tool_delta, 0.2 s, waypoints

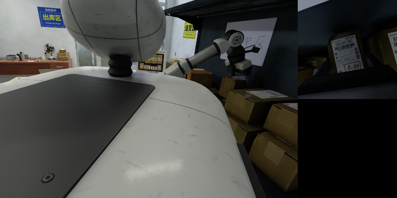R 464 195 731, 47 87 11, 24 -1 -97, 88. Base. Camera 901, 2 39 92, 100 -5 0

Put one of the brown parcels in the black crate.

R480501457500506500490 B500500500
